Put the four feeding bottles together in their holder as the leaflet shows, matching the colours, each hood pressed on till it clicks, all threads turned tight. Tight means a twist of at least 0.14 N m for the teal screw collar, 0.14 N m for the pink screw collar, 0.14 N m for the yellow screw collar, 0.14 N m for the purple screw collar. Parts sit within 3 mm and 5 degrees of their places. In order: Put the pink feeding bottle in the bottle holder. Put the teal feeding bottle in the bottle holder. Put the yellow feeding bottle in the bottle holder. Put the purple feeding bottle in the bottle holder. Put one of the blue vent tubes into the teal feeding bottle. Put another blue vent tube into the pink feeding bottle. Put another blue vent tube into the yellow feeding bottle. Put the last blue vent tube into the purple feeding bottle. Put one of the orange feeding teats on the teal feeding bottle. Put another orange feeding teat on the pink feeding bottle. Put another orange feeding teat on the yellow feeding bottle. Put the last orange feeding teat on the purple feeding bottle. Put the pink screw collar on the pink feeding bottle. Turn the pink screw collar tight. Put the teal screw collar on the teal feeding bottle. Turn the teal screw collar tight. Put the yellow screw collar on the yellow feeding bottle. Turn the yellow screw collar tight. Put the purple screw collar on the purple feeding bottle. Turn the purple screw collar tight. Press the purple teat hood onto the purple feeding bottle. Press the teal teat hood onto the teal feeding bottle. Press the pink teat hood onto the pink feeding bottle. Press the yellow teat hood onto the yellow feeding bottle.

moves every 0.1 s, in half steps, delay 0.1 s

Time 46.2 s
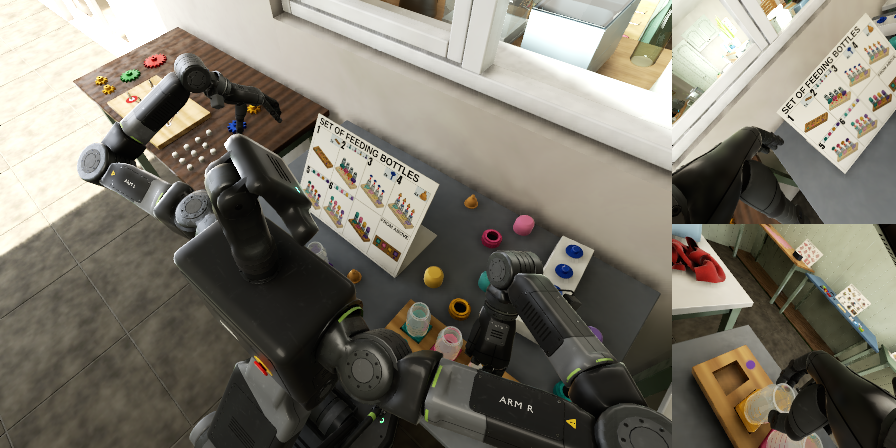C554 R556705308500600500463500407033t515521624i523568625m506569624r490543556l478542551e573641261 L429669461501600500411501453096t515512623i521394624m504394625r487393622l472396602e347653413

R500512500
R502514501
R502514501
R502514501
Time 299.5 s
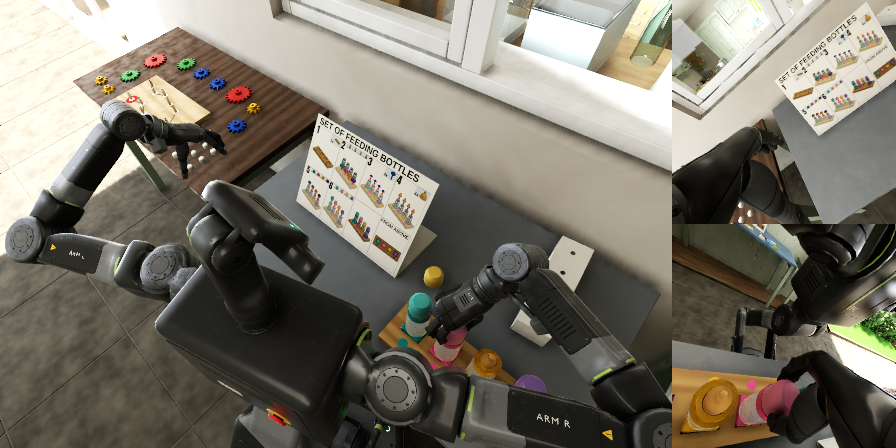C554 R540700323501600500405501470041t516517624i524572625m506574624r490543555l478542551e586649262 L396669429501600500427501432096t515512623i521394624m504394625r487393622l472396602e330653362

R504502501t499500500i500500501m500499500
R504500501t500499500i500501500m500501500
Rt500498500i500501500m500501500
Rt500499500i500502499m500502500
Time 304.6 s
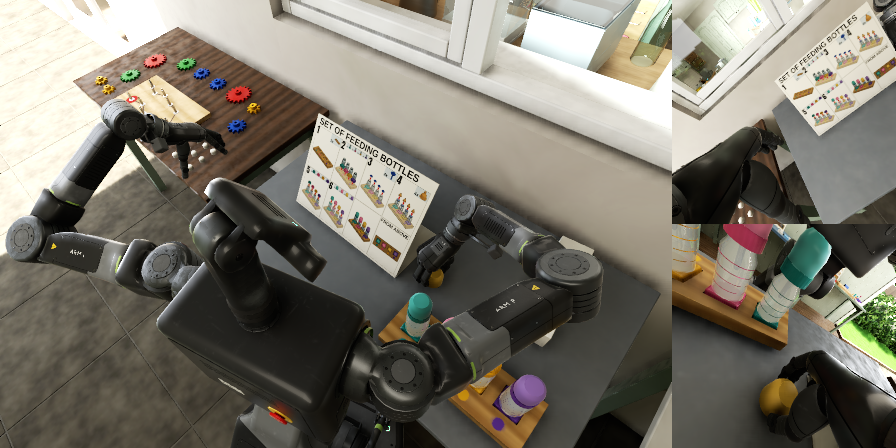C554 R541736375500600500412500453042t515518624i524575625m506575625r490541564l479540557e581656324 L396669430500600500427500432096t515512623i521394624m504394625r487393622l472396602e330653362

Rr500500497l501501498
Rl500500498
Rr500500497l500500498
hold
R501498499i498482496r500501497l500501498
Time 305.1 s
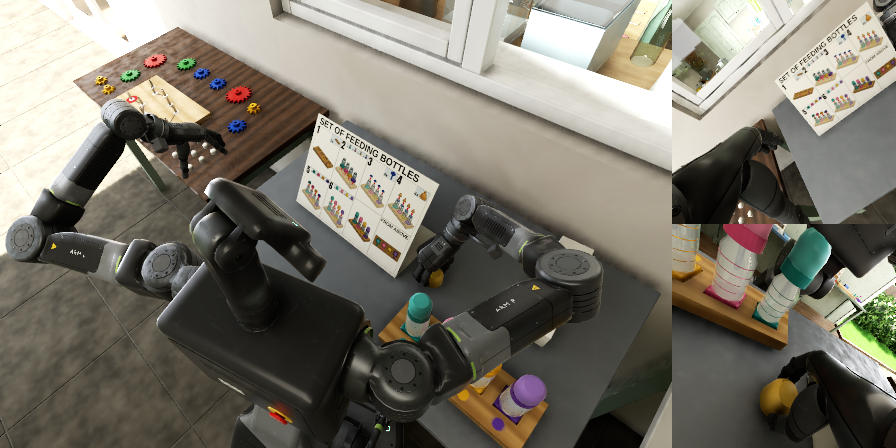C554 R541736375500600500412500453042t515518624i524575625m505574625r490540560l479540554e581656324 L396669430500600500427500432096t515512623i521394624m504394625r487393622l472396602e330653362

R501480499
R503456500500502500500
R503422497r500501498l500501498
R503394491e511442474
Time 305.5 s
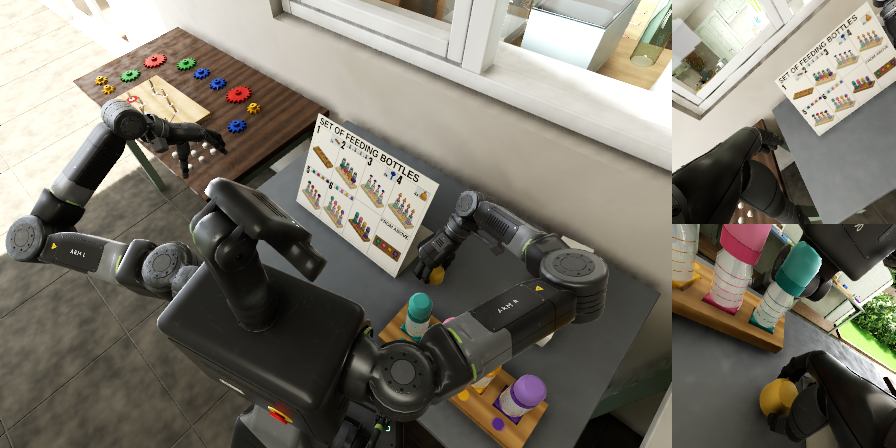C554 R541730375500600500411500454042t515518624i524575625m505574625r490541558l479541552e582654323 L396669430500600500427500432096t515512623i521394624m504394625r487393622l472396602e330653362

R507378476e513430460
R511376457e517434442
R517388433e521450420 Le501496501
R523402413e522462405
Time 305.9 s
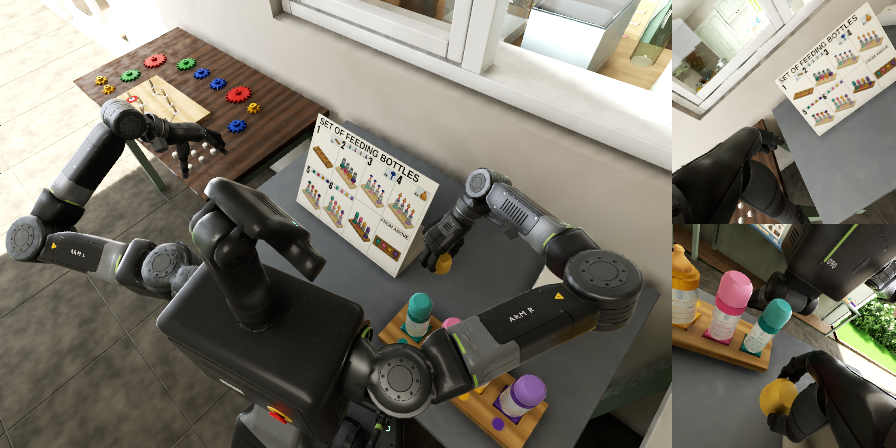C554 R543706369500600501411500454042t515518624i524575625m505574625r490542556l478542551e584642315 L396669430501600500427500432096t515512623i521394624m504394625r487393622l472396602e330653362

R525420394e522478388 Le502506507
R529432384e518490375
R531446376e511508374
R530448376e504520370
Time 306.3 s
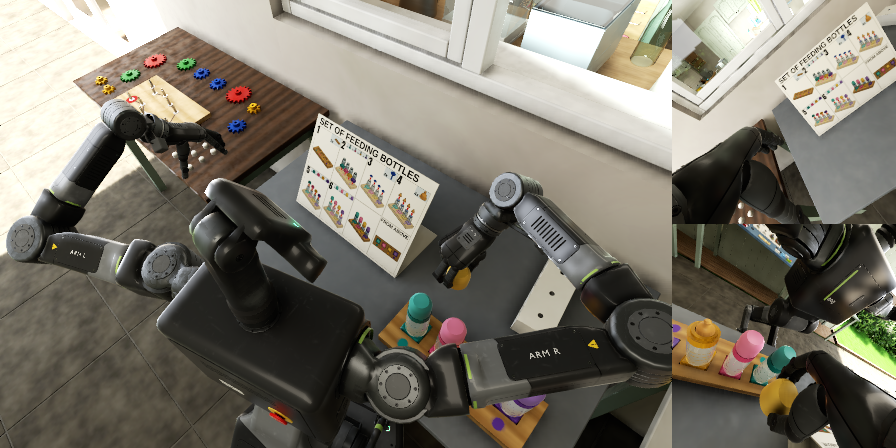C554 R547690348500600501411501454042t515518624i524575625m505574625r490542556l478542551e588638293 L396669430500600500427500432096t515512623i521394624m504394625r487393622l472396602e330654362

R529450375e494528374
R531454376
R531472376
R529502384
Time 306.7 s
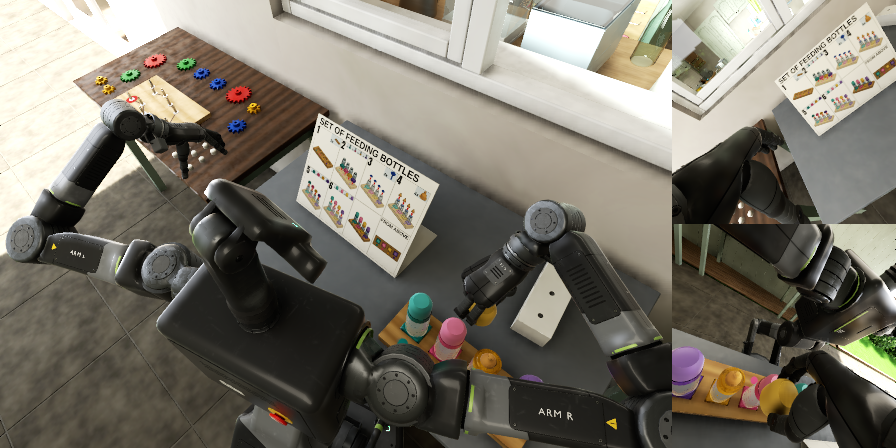C554 R552680323500600502411501454042t515518624i524575625m505574625r490542556l478542551e587644267 L396669429501600500427501432096t515512623i521394624m504394625r487393622l472396602e330653362

R521552415
R512590456
R505592486
R503570500
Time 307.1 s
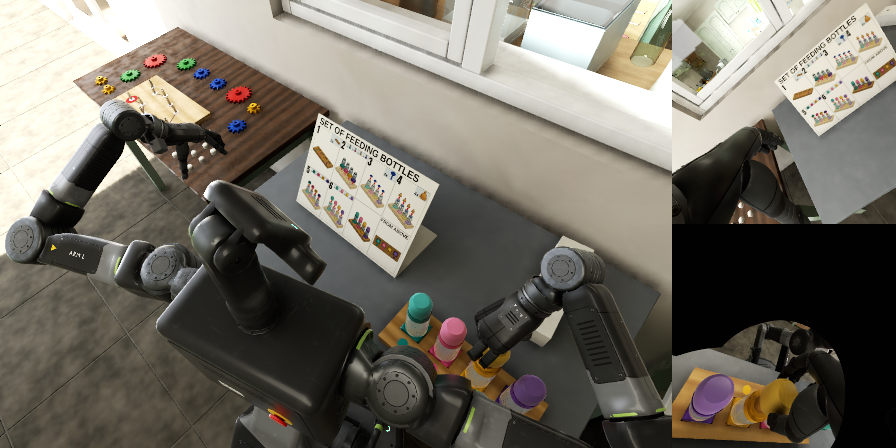C554 R555690308500600501411500454042t515518624i524575625m505574625r490542556l478542551e581655250 L396668429500600500427501432096t515512623i521394624m504394625r487393622l472396602e330653362

R503538503
hold
hold
hold
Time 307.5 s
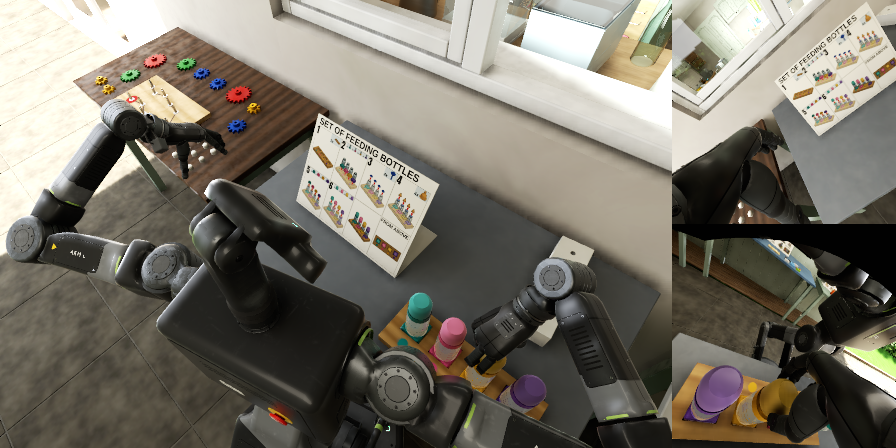C554 R555697308500600500411500454042t515518624i524575625m505574625r490542556l478542551e580655248 L396669429500600500427500432096t515512623i521394624m504394625r487393622l472396602e330653362

hold
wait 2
R500504506
Rt502534490m501483495r499501500
hold
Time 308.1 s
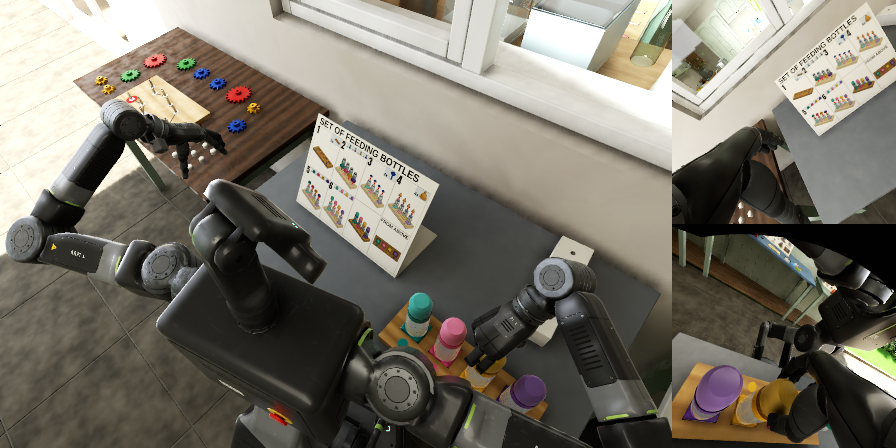C554 R555697309500600500411500454042t515518624i524575625m505574625r490542556l478542551e580655249 L396669429500600500427501432096t515512623i521394624m504394625r487393622l472396602e330653362

hold
hold
R501506501
R500510503
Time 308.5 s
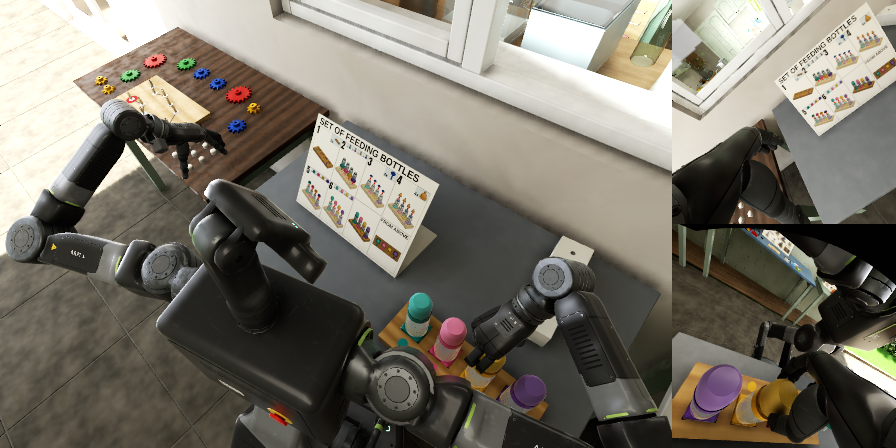C554 R555697309500600500411500454042t514518624i524575625m507575625r490543556l478542551e581655249 L396669429500600500427501432096t515512623i521394624m504394625r487393622l472396602e330653362

R500514503
R500514500
R500514500
R501514501
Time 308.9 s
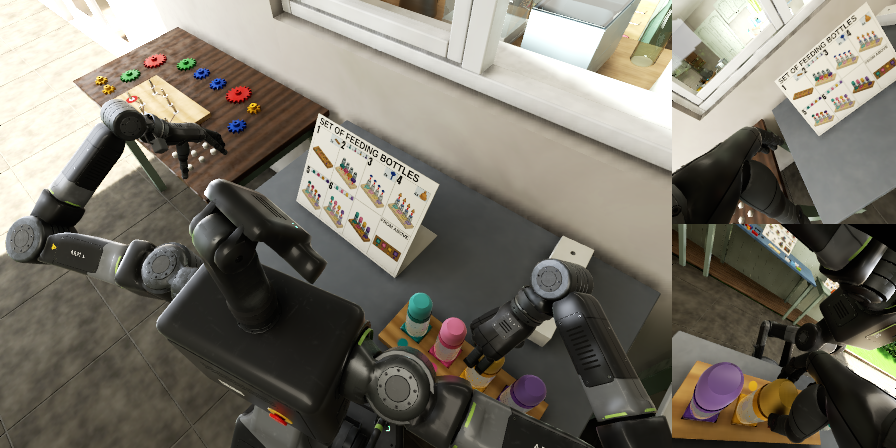C554 R555699309500600500411500454042t514518624i524575625m507575625r490543556l478542551e581655249 L396669429500600500427500432096t515512623i521394624m504394625r487393622l472396602e330653362

hold
R501502501
hold
R501504501
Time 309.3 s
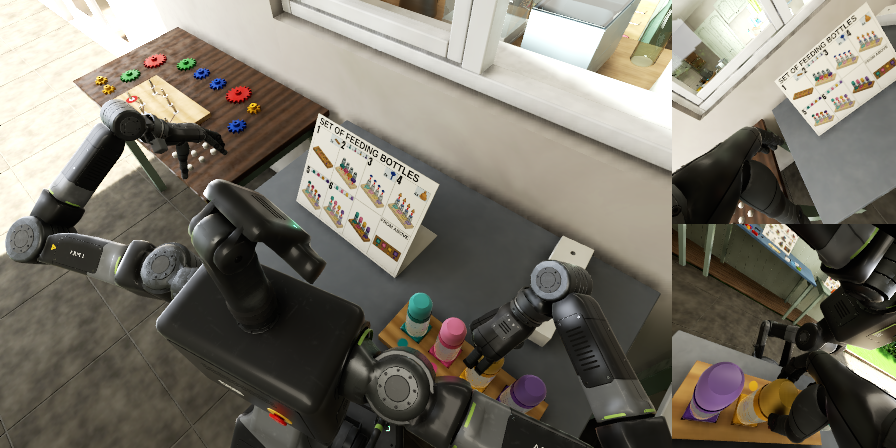C554 R555699309500600500411500454042t514518624i524575625m507575625r490543556l478542551e581655249 L396669429500600500427501432096t515512623i521394624m504394625r487393622l472396602e330653362

Rt504534490i497482496
hold
hold
R501508504t504532491i498483496m499484495
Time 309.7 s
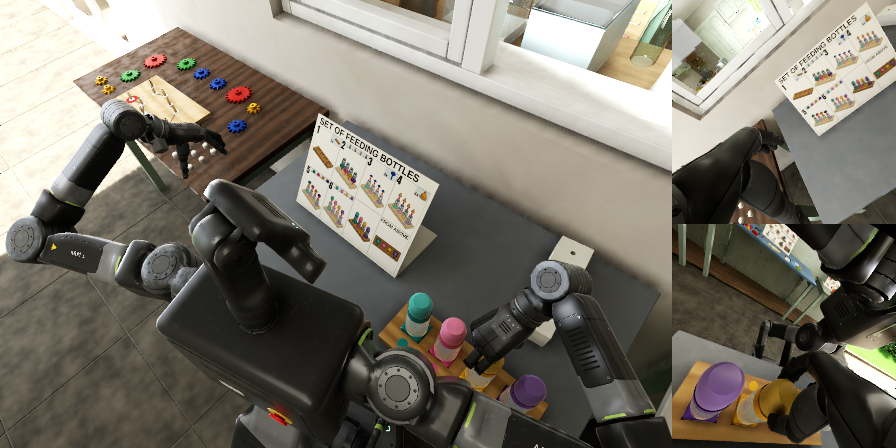C554 R555699309500600500411500454042t515518624i524575625m507575625r490543556l478542551e580655249 L396669429500600500427500432096t515512623i521394624m504394625r487393622l472396602e330653362

R501514504t503524494i498487497m500488496r500501499
R501518501t503526494i498486497m500487496
R501522501t502529492i498484497m500486496
R503526503t503533491i498483497m500485496
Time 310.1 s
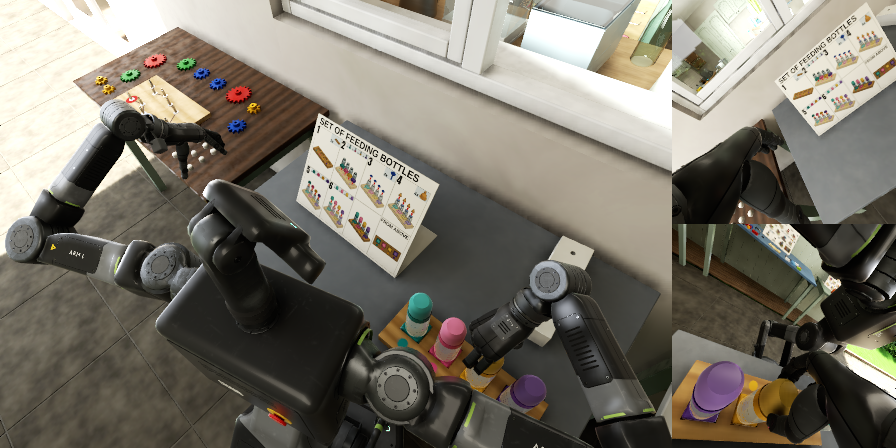C554 R555700309500600500411500454042t516517624i524574625m506574624r490543556l478542551e581655249 L396669429501600500427501432096t515512623i521394624m504394625r487393622l472396602e330653362

R504530501t502535490m499485496
hold
hold
hold
hold
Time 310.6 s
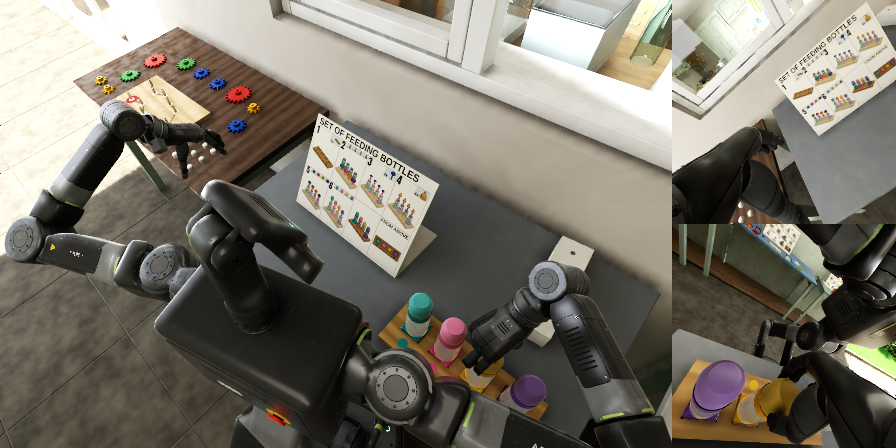C554 R555700309500600501411500454041t516517624i524574625m505573624r490543556l478542550e581655249 L396669429501600500427501432096t515512623i521394624m504394625r487393622l472396602e330653362

R501512501t501518497i499491499m500492499
R501502501t500499500i500499500m500499500
R503500500i500501500m500501500
R503502500t500499500i500501500m500501500
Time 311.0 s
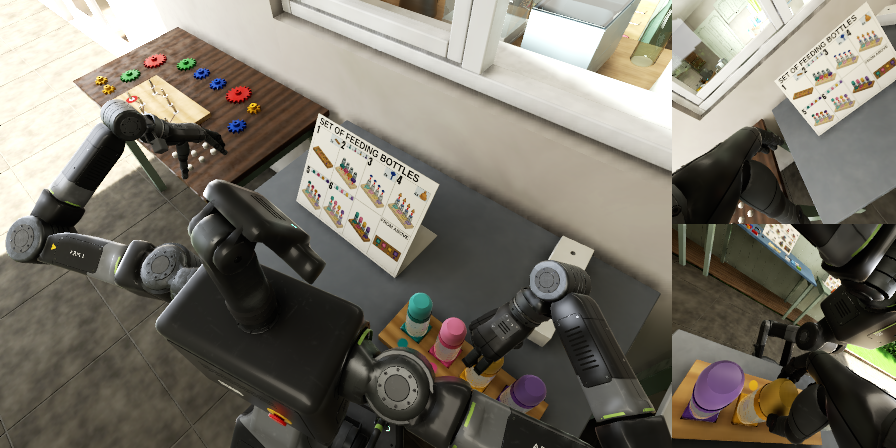C554 R555700309500600500411500454044t516515624i524575625m505574625r490543556l478542550e581655249 L396669429500600500427500432096t515512623i521394624m504394625r487393622l472396602e330653362

Rt500499500i500502500m500502500
Rt500498500i500503500m500502500
Rt500493500i499509500m500509500r500498504l500499503
Rt499495500i499507500m501508500
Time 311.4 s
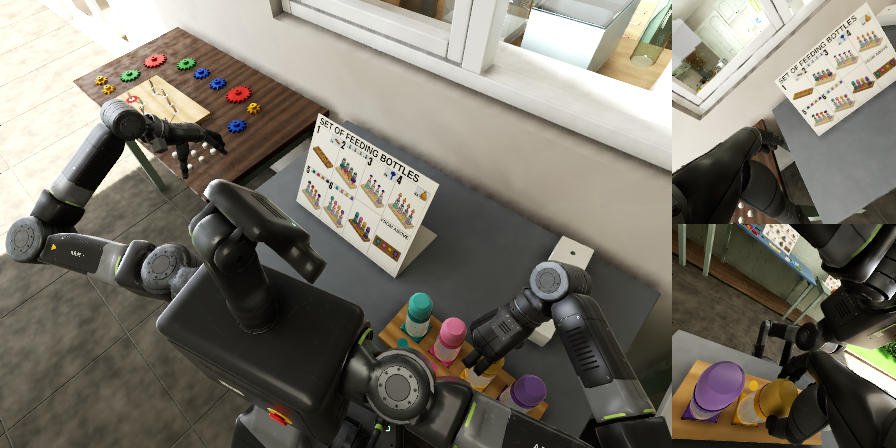C554 R555700309500600500411500454049t516513624i524578625m505577625r490543556l478542551e580655249 L396668429500600500427501432096t515512623i521394624m504394625r487393622l472396602e330653362

Rt499500500i500501500m501502500r500498507l501498506
R501484501500510500500t500497500i500503500m501504500r500500504l500499503
R503460503500522500500t500492500i500508500m500509501r500500504l501498503
R509436508500546500500t500486500i500515500m500515501r500500502l501499503
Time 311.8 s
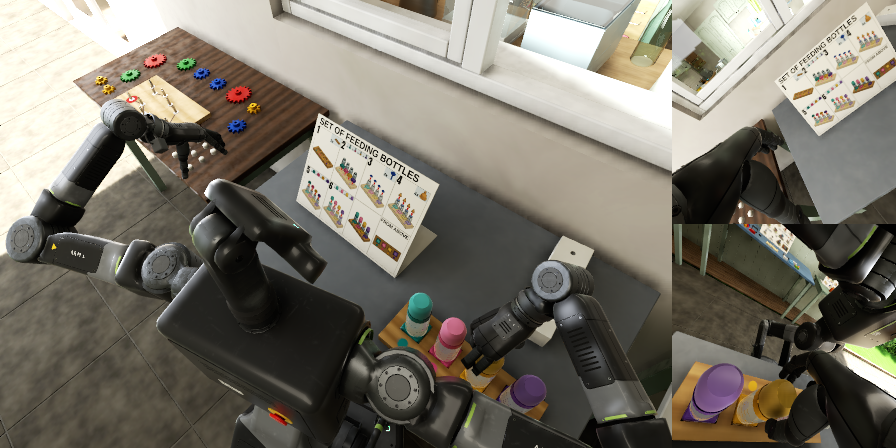C554 R555697309500600500409500458060t515509624i524584625m506584625r490541562l478540556e580655248 L396669429500600500427500432096t515512623i521394624m504394625r487393622l472396602e330653362

R519424515500568500500t500487500i500512500m500513500r500500502
R533432524499584501500i500508500r500500502
R543452533499590501500l500500501e485516478
R547468537499594501500r500499501e486520480
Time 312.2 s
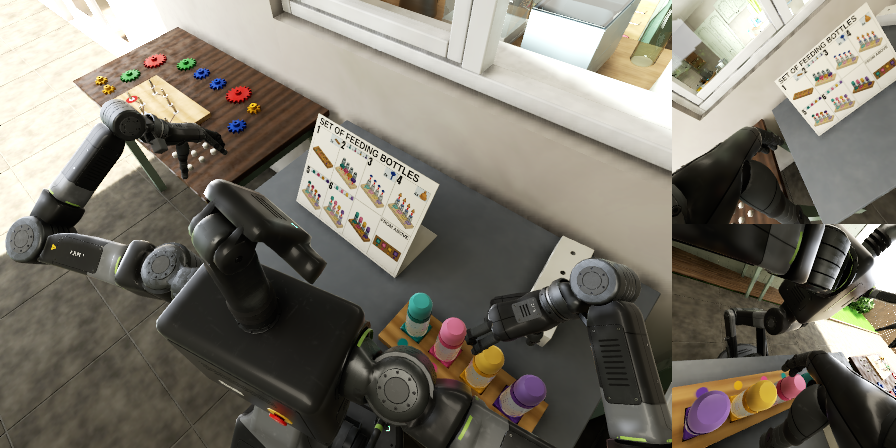C554 R559683312500600500400500503090t515494624i524599626m506599625r490541565l479539559e577657243 L396668429500600500427501432096t515512623i521394624m504394625r487393622l472396602e330653362

R547476537500594500500
R547478535500594500500
R546478533500592500500
R547476535499592499500
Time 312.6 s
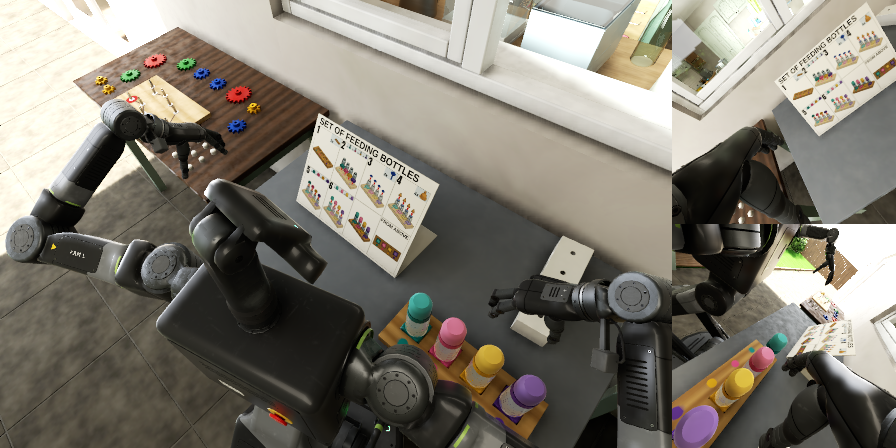C554 R569678318499600500422500562090t515494624i524600626m506599625r490540566l479539559e574661239 L397668429500600500427501432096t515512623i521394624m504394625r487393622l472396602e330653362

R552474539499592499500e496504493
R559470546500590497500e507498510
R566466553501588499500
R563472550501572499500
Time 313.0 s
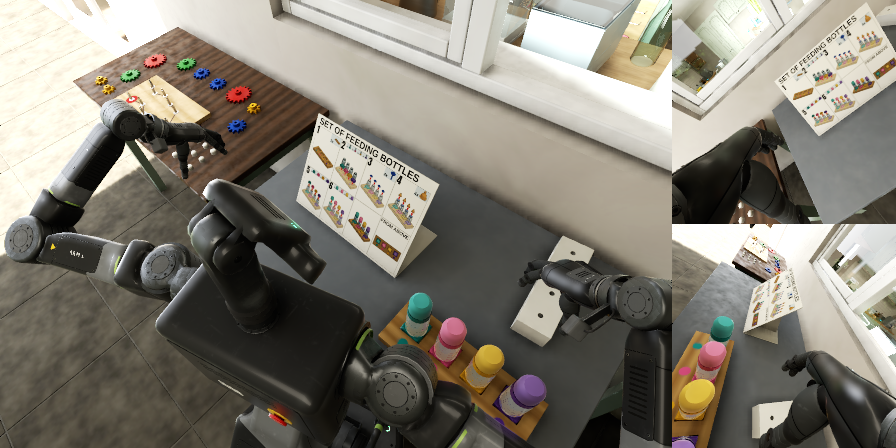C554 R579672326499600500473500596090t515494624i524600626m506599625r490540566l479539559e573661238 L396668429500600500427501432096t515512623i521394624m504394625r487393622l472396602e330653362

R553482543501550499500
R533492526500526497500
R516500512499510499500
hold
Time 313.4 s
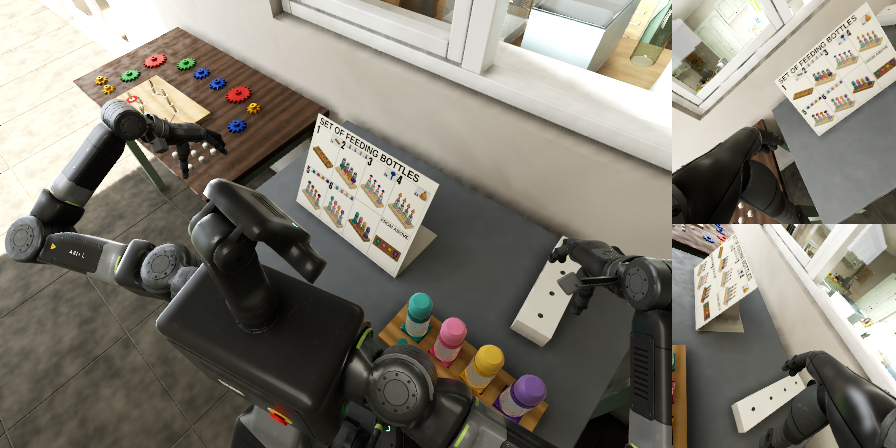C554 R589668332499600500504500600090t515494624i524600626m506599625r490540566l479539559e576658242 L397669429500600500427500432096t515512623i521394624m504394625r487393622l472396602e330653362

hold
hold
hold
hold
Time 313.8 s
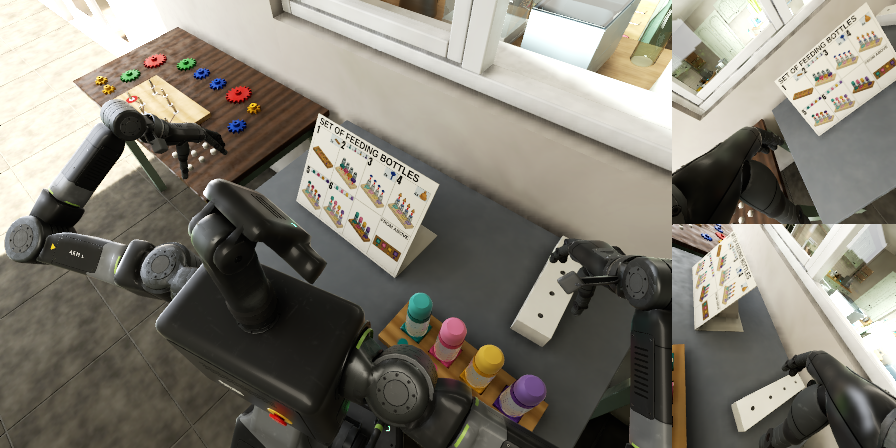C554 R589668332500600500504500600090t515494624i524600626m506599625r490540566l479539559e577657242 L396668429500600500427501432096t515512623i521394624m504394625r487393622l472396602e330653362

hold
hold
hold
hold
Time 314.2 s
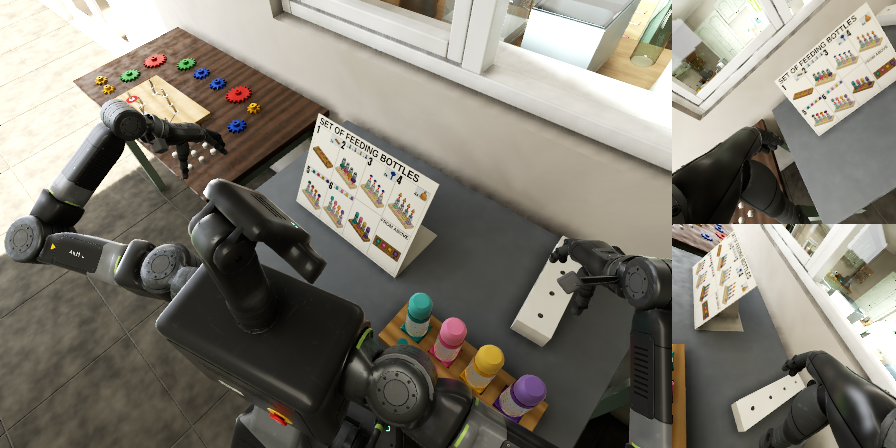C554 R589668332500600500504500600090t515494624i524600626m506599625r490540566l479539559e577657242 L396668429500600500427501432096t515512623i521394624m504394625r487393622l472396602e330653362

done
